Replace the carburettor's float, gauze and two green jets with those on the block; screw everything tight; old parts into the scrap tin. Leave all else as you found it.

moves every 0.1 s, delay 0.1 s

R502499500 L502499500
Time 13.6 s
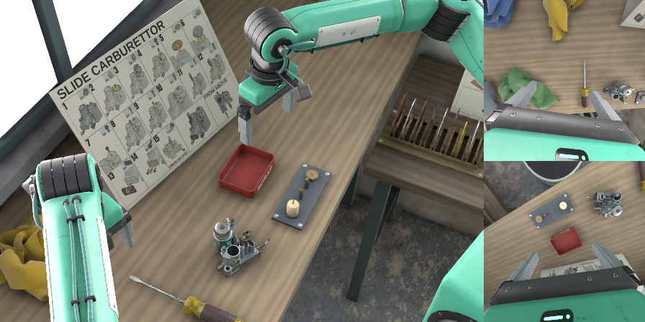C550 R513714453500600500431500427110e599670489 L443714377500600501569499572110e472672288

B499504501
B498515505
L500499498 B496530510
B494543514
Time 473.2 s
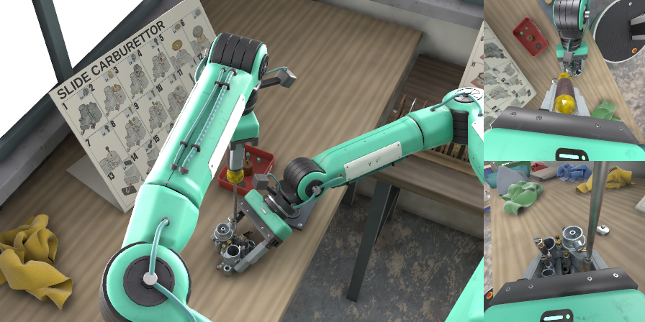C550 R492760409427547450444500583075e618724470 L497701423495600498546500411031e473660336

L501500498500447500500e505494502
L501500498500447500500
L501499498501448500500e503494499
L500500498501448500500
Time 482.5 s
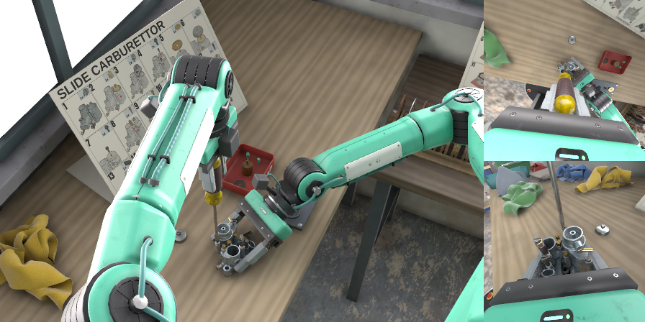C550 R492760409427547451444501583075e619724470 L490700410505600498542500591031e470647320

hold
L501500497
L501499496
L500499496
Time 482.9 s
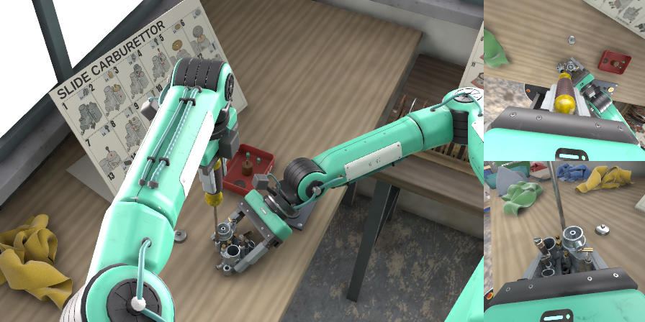C550 R492760409427547450444501583075e619724470 L490701410505600499542499591031e469647319

L500499496
L500500497
L500501499
hold
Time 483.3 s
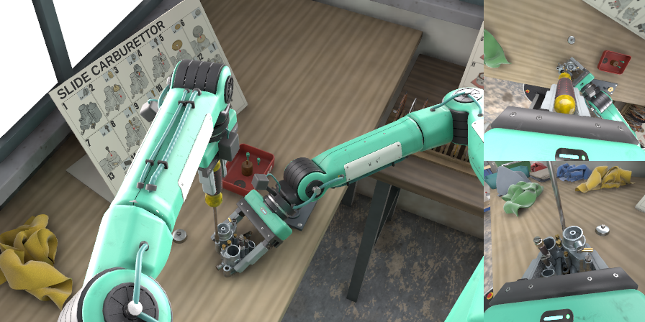C550 R492760409427547450444501583075e619724470 L490701410505600499542499591031e469647319

hold
hold
L500500498499511500500
L500500499499522500500e500506506
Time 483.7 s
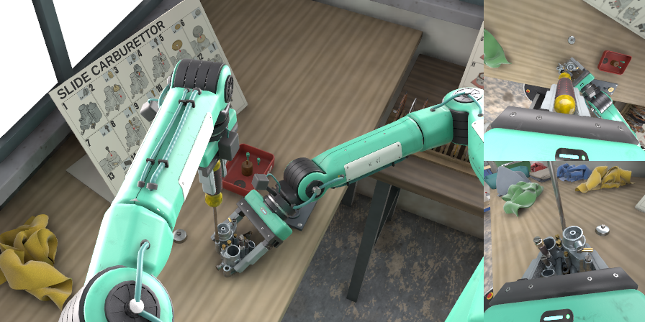C550 R492760409427547450444501583075e619724470 L490701410505600498548499588031e469648319

L500500499499527500500
L500499499499529500500
L500499499499538500500e498511507
L499499499499548500500
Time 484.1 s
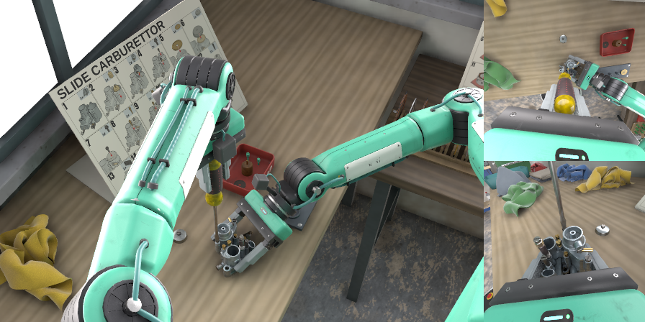C550 R492760409427547450444501583075e619724470 L490701410503600495583500556031e468651322

L500499499500553500500e497512506
L500500498500554499500
L500499498500554500500e496511504
L500499499500554499500
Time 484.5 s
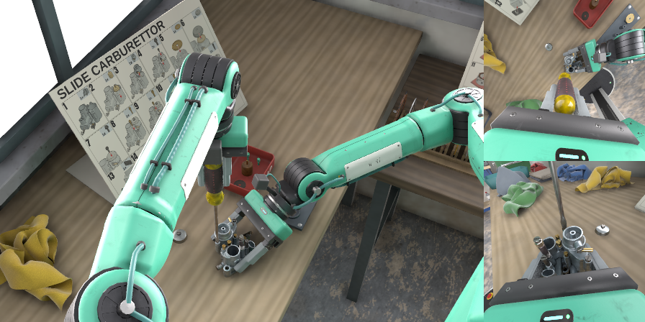C550 R492760409427547450444501583075e619724470 L490701410498600495598501479031e467656323

L500499499499554499500e497510503
L501500499499554499500
L501500499500554499500e495510500
L501500499500554499500
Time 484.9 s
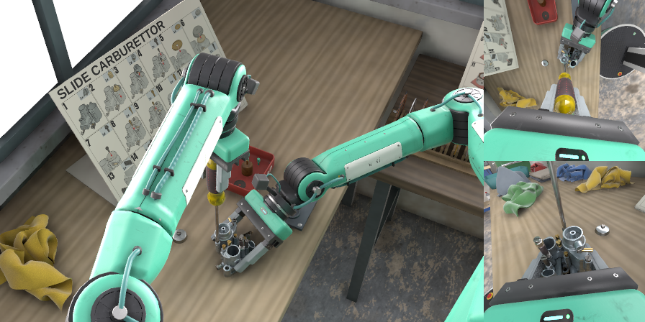C550 R492760409427547450444501583075e619724470 L489701410494600497552501415031e465659324

L501500499499554499500
L501500499499554499500e494513498
L501500498499554498500
L501500498499554499500e494512497
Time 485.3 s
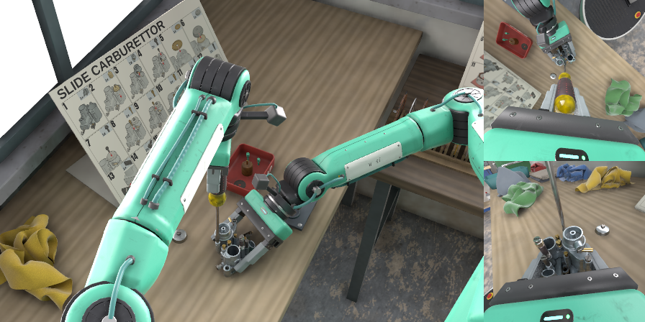C550 R492760409427547450444501583075e619724470 L489701411493600502474500403031e462664323

L501500498499554499500
L501500498499554499500e495512499
L501500498499554499500
L501499498499550499500
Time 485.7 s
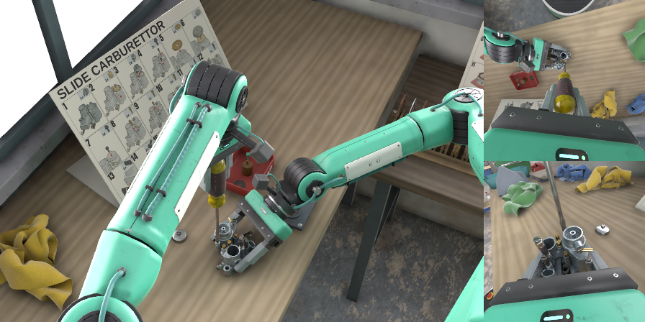C550 R492760409427547450444501583075e619724470 L490701411496600506412499452031e460668322

L501496498499528499500
L501493498499501499500e502496501
L501494499500475500500e504490501
L500496499500456501500e504490500
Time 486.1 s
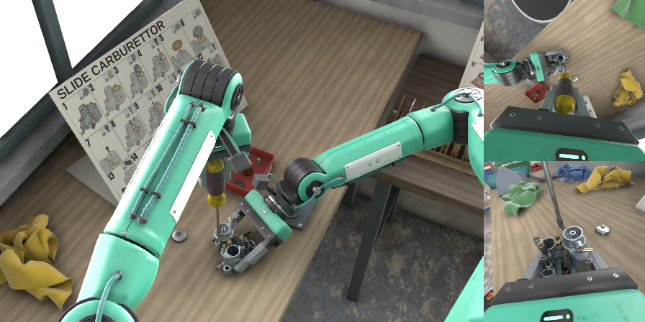C550 R492760409427547450444501583075e619724470 L490700411497600505408500460031e461668323

L499499498500449500500e504491501
L499499498501448500500
L500498498501448501500
L500498498500447500500e506490503
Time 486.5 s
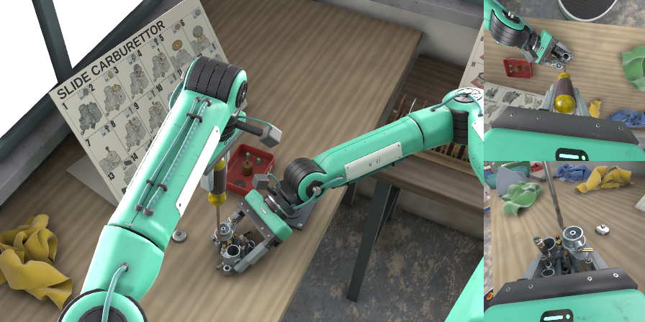C550 R492760409427547450444501583075e619724470 L490700410494600503463500407031e462664323

L500499498500447500500
L501499498500448500500e506491502
L501499498500448500500
L500498498501448500500e504492500
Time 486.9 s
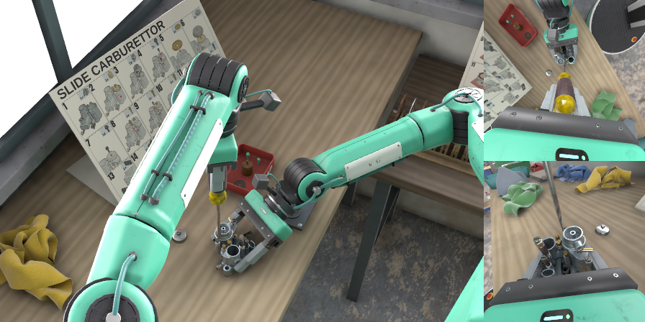C550 R492760409427547450444501583075e619724470 L490700410495600498540500408031e465660324

L501500498501448500500
L501500497500448500500e505491501
L501500498500447500500
L501499499500447500500
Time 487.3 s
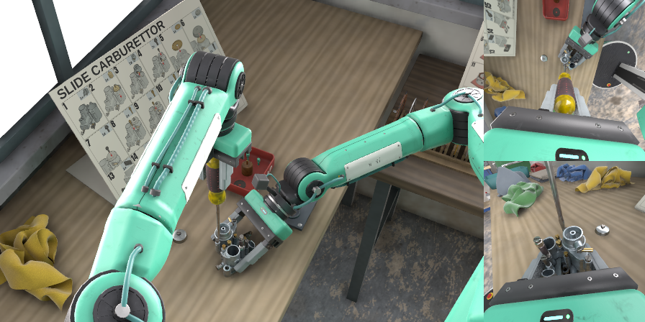C550 R492760409427547450444501583075e619724470 L490700410498600495593500464031e467656323

L501499499500448500500e504492499
L501500498501452500500
L501500498501469500500
L500500498500489500500
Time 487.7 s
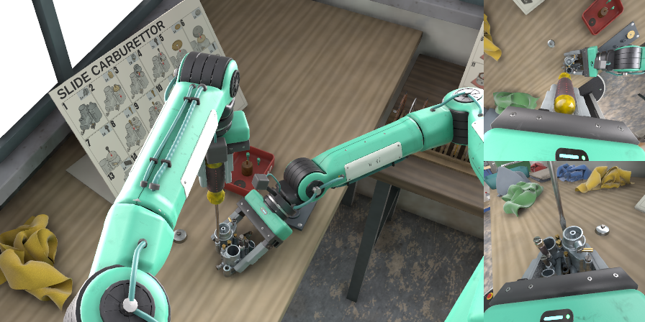C550 R492760409427547450444501583075e619724470 L490701410502600495596500528031e467653322

L499500498
L499500497
L498500497
L497500497
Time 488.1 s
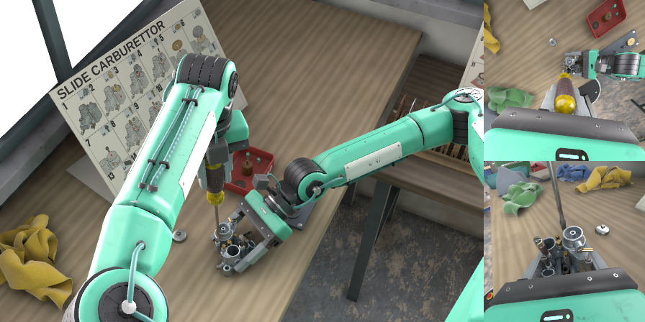C550 R492760409427547450444501583075e619724470 L490701410502600495596499529031e467653322

L499501498
L501502499
hold
L501500499
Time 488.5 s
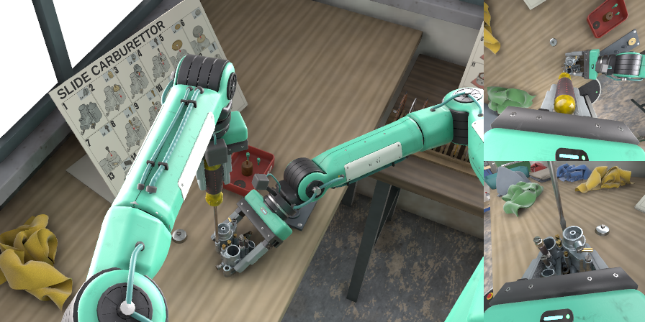C550 R492760409427547450444501583075e619724470 L490701410502600495596500529031e467653322

hold
hold
L500500499500522500500e500504503
L500499499500544500500
L500499499500553500500e497511505
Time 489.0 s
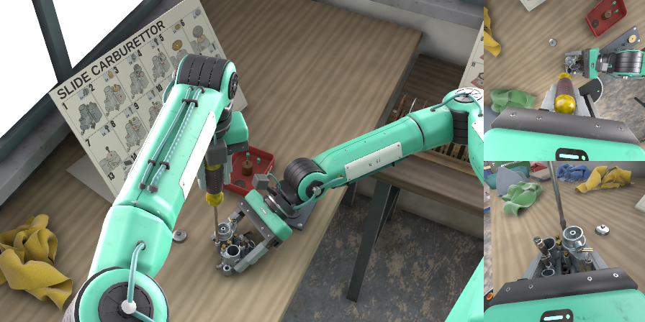C550 R492760409427547450444501583075e619724470 L490701410500600494600500508031e467655323

L500500499500554500500
L500499499500554500500e496511502
L499499499500554499500
L499500499500554499500e495511501
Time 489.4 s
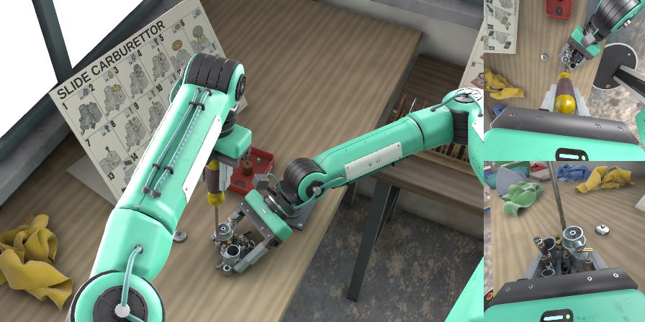C550 R492760409427547450444501583075e619724470 L489701410495600496574501433031e465659324

L500500499500553500500
L501500499500553500500e495510500
L501500499499554499500
L501500499499554499500e495511499
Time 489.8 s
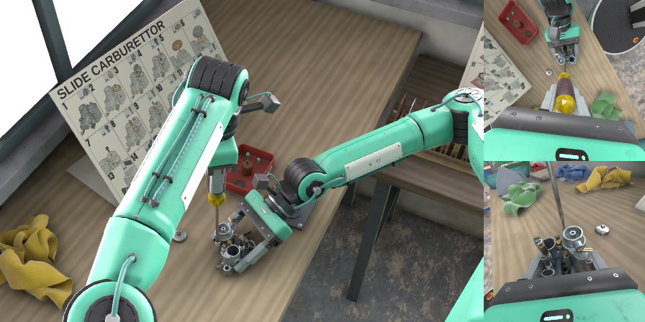C550 R492760409427547450444501583075e619724470 L489701410493600500503500400031e463663323

L501500499499553499500
L501500499499553499500
L501500499499554499500e495512499
L501500498500554499500
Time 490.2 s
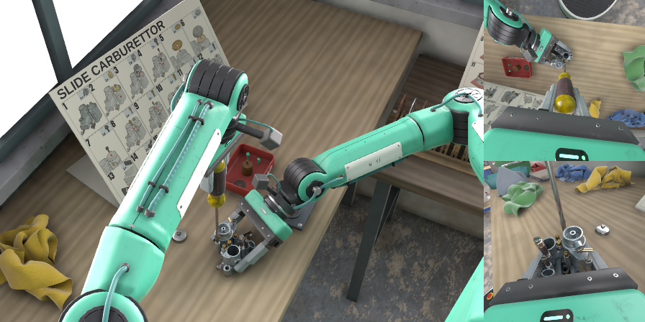C550 R492760409427547450444501583075e619724470 L489701411495600505430500428031e461667323

L501499498500549499500
L501496498499528500500
L501493499499501500500
L501494498500475500500e504491502
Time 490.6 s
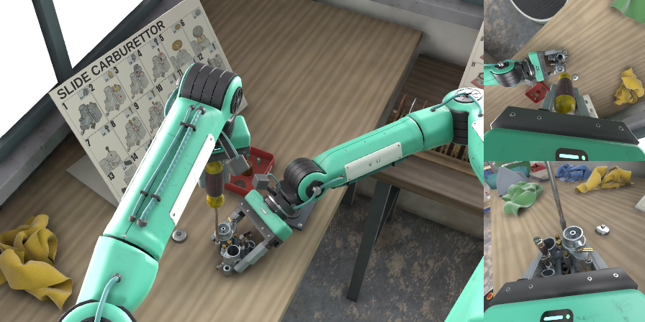C550 R492760409427547450444501583075e619724470 L489701411498600506403500474031e460670323

L500497498500456500500e504488500
L499498498501449500500
L499498498501448500500
L500499498500447500500e506490502
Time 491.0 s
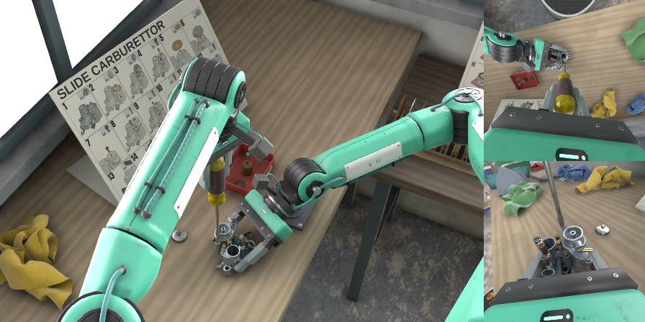C550 R492760409427547450444501583075e619724470 L489700411495600504437500422031e462665323

L500499498500447500500
L500498498500448501500
L501499497500448500500e506491503
L501499498501448500500
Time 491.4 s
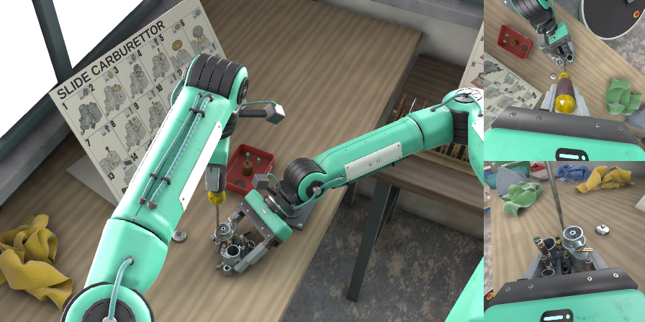C550 R492760409427547450444501583075e619724470 L489700410494600499511500401031e464661324

L500498498501448500500e505491502
L501500498500447500500
L501500498500447500500e505492501
L501500498500447500500
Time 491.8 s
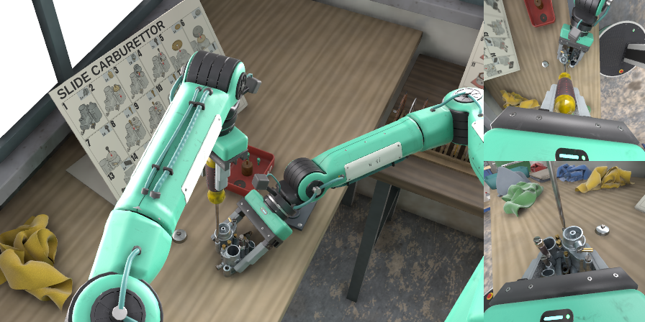C550 R492760409427547450444501583075e619724470 L490700410496600495579500438031e466657324

L501499498501448500500
L501500498501448500500e503492498
L501500498500451500500
L501500499500469500500
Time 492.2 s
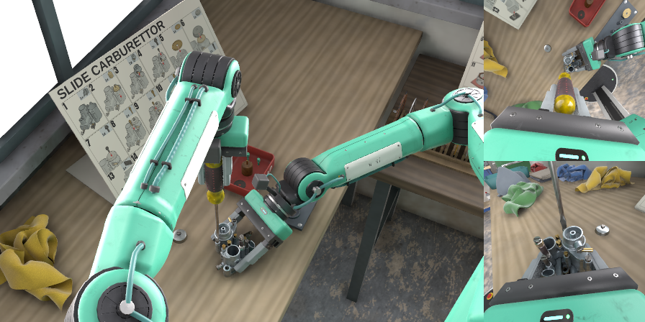C550 R492760409427547450444501583075e619724470 L490701410501600494599500512031e468653323

hold
L499500498
L498500497
L498500496
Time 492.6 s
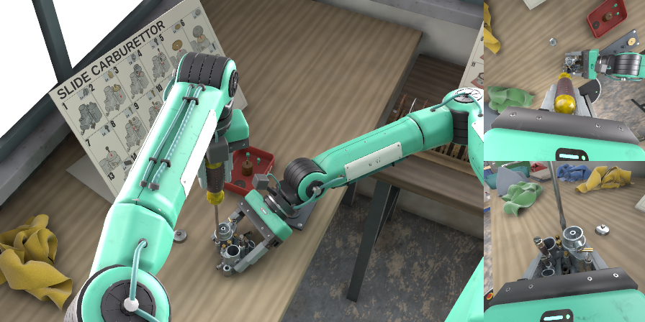C550 R492760409427547450444501583075e619724470 L490701410502600494596500529031e467653322

L498500496
L499501498
L501501499
hold
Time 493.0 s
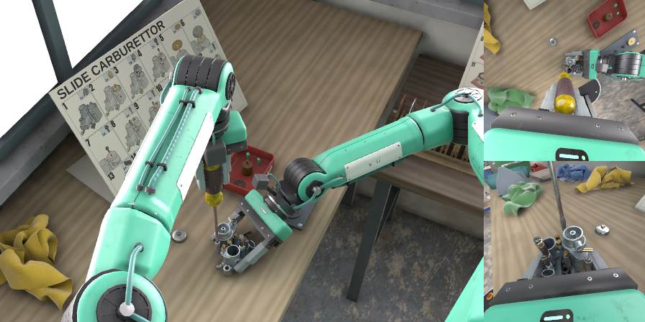C550 R492760409427547450444501583075e619724470 L489701410502600495596499529031e467653322

L501500499
hold
hold
L500500498500522500500e500503503
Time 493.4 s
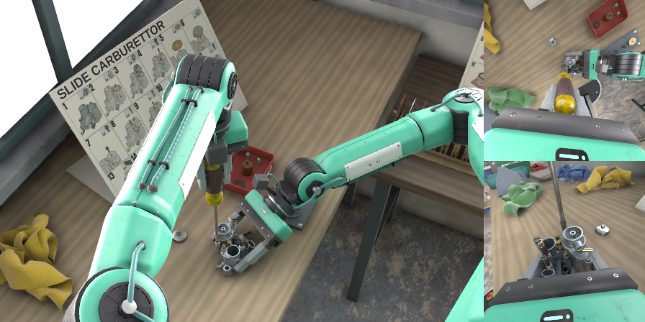C550 R492760409427547450444501583075e619724470 L490701410502600494596500529031e467653322

L500500499500544500500
L500500499500553500500
L500500499500554500500e496511504
L500500499500554500500
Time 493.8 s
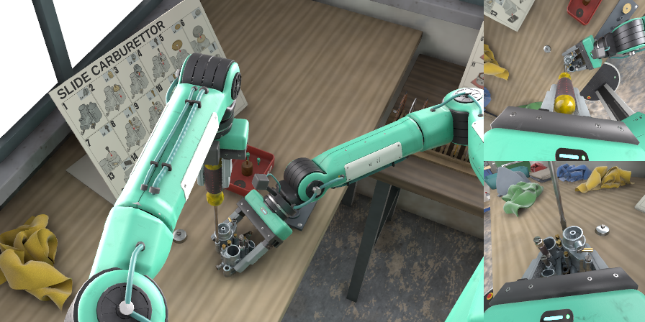C550 R492760409427547450444501583075e619724470 L489701410498600494595500468031e466657324

L500500499500554500500e496510502
L500500499500553499500
L500500499500553499500e495511500
L500500499500554499500
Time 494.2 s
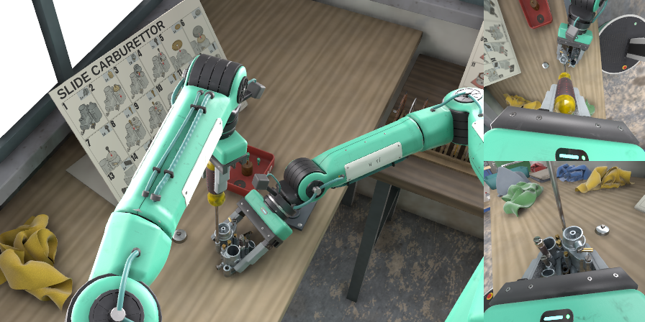C550 R492760409427547450444501583075e619724470 L489701410494600498542501409031e464660323

L501500499500554499500e494511499
L501500499500554500500
L501500499500554500500
L501500499499553499500e495512499
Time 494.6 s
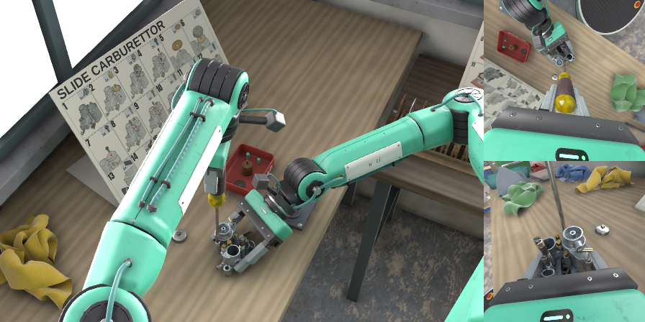C550 R492760409427547450444501583075e619724470 L489701411493600503463500407031e462665323

L501500499499553499500
L501500498499554499500
L501499498499550499500e497511501
L501496498500528499500
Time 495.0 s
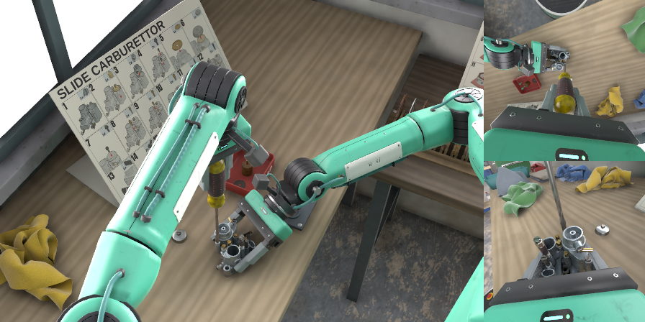C550 R492760409427547450444501583075e619724470 L489702411497600506408500461031e460670322

L501493498500501500500
L500494498500474500500
L500497498500456500500e504491502
L500499498500449500500
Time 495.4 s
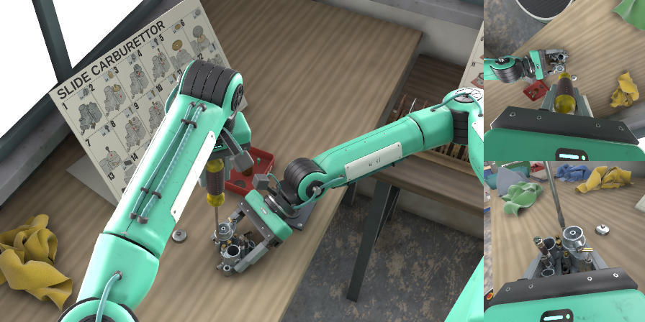C550 R492760409427546450444501583075e619724470 L489700411497600506413500451031e461667322

L500498498500448500500e506489502
L499498498500448500500
L499498498501447501500
L501499498500448501500e506490503
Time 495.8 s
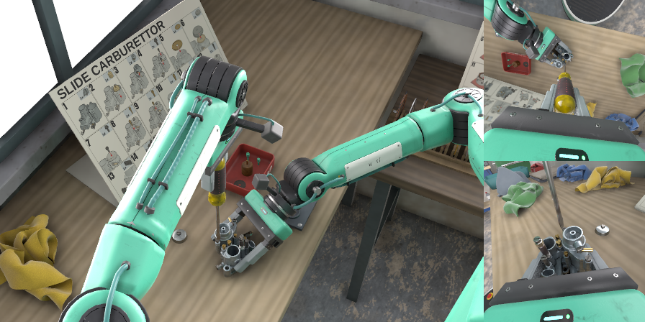C550 R492760409427547450444501583075e619724470 L489700410494600502472500404031e463663323

L501499498500448500500
L501499498501448500500e505491502
L500499497501447500500
L501499497500447500500e505493502
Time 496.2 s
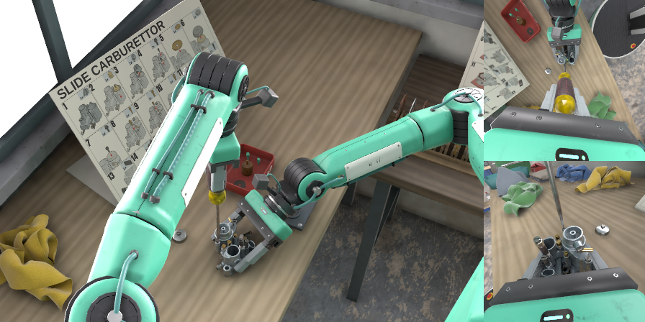C550 R492760409427547450444501583075e619724470 L489700410494600497549501413031e465658324

L501500498500448500500
L501500499500448500500e505492501
L501500498501447500500
L501499498501448500500e503492497
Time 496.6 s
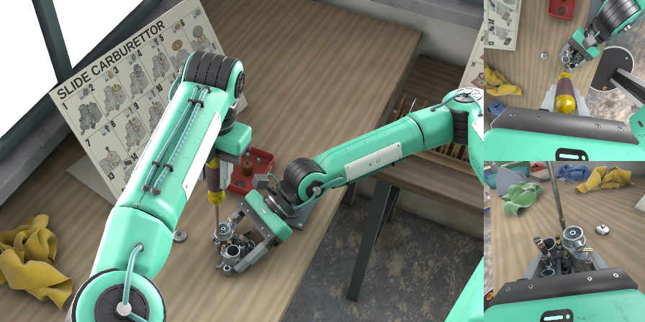C550 R492760409427547450444501583075e619724470 L490701410498600494596500473031e467655323

L501500498500451500500
L501500499500469500500
L501500499
L499500498
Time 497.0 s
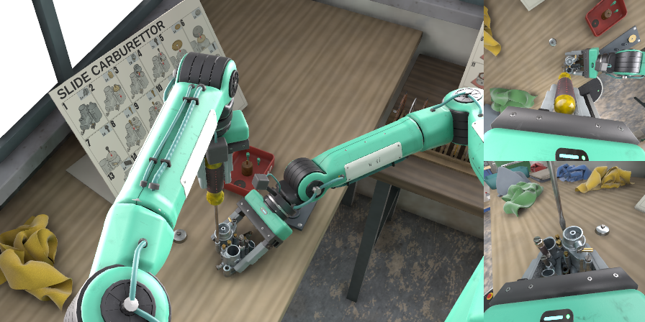C550 R492760409427547450444501583075e619724470 L490701410502600494596500529031e468653323

L498500497
L497500496
hold
L500501498
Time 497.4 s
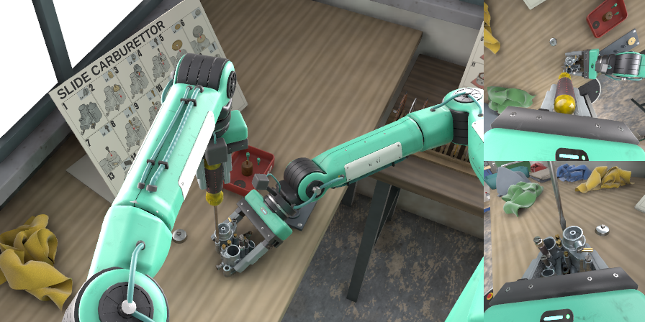C550 R492760409427547450444501583075e619724470 L489701410502600495596499529031e467653322

L501501499
hold
hold
hold
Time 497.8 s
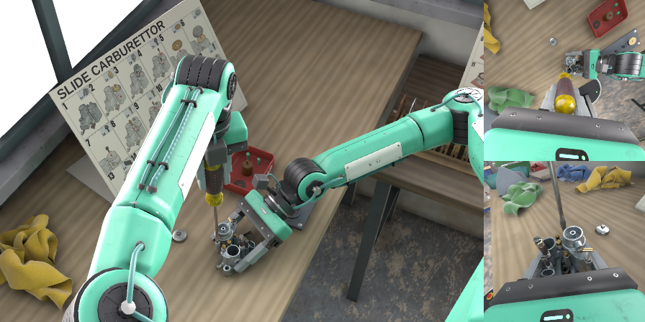C550 R492760409427547450444501583075e619724470 L490702410502600494596500529031e467653322

L500500499500522500500e500504504
L500500499500544500500
L500499499500553500500e498510505
L500500499500554500500
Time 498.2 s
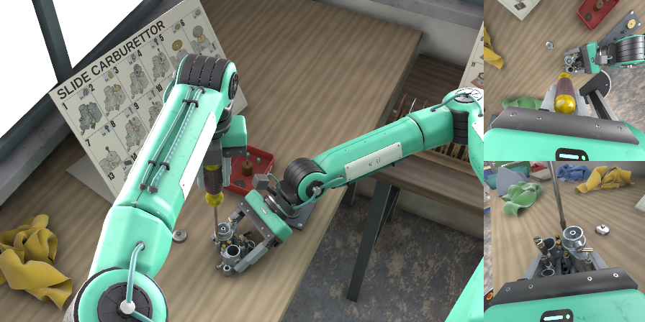C550 R492760409427547450444501583075e619724470 L489702410499600494599500488031e467656323

L501500499500554500500e496511503
L500499499500554500500
L500500499500553499500e495510500
L500500499500553499500
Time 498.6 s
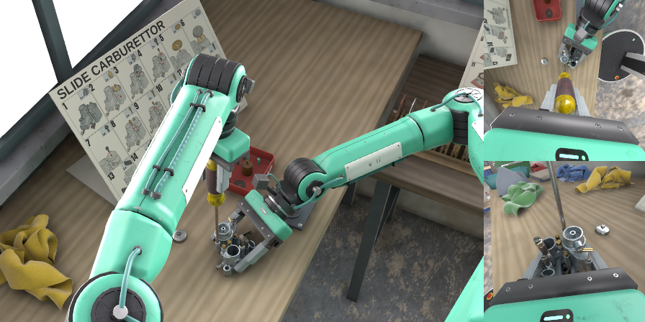C550 R492760409427546450444501583075e619724470 L489702410494600496559501419031e465659323

L501500499500554499500
L501500499500554499500e494512499
L501500499499553499500
L501500499499554499500
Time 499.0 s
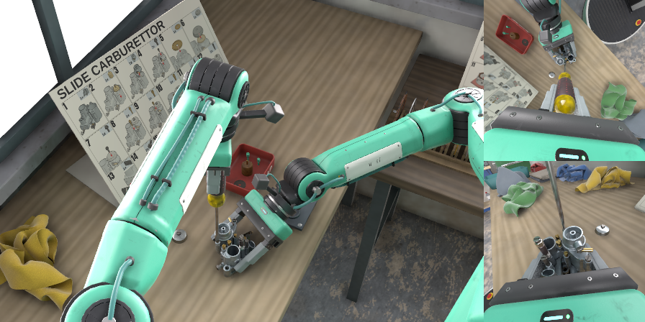C550 R492760409427547450444501583075e619724470 L489702410493600502483500401031e462664323

L501500499499554499500e495512499
L501500498499553499500
L502500498499553499500
L501499498499550499500e497510501
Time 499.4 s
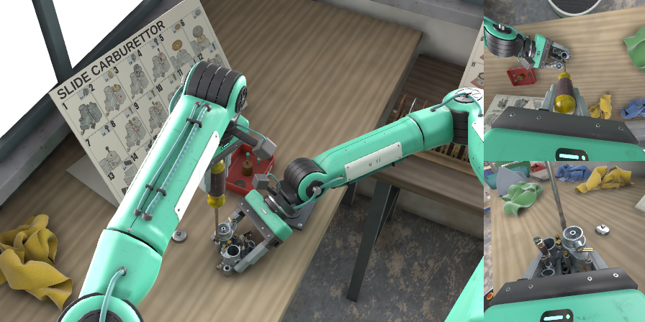C550 R492760409427547450444501583075e619724470 L489702411495600506417500444031e460669322

L501496498499528499500
L501493498500501500500
L500494499500474501500
L500497498500456500500e504491502
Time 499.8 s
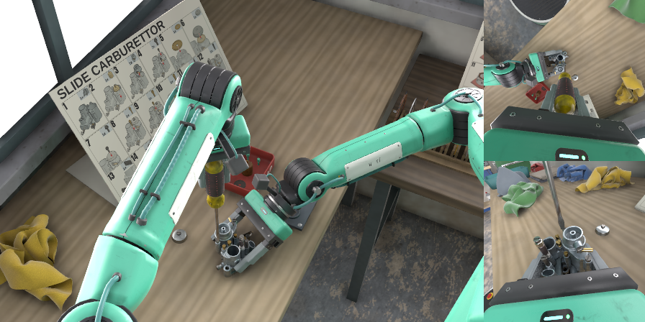C550 R492760409427547450444501583075e619724470 L490700411497600507406500467031e460668322

L500499498500449500500
L499498498501448500500e505490502
L500498498501448500500
L500498498500447500500e506490503
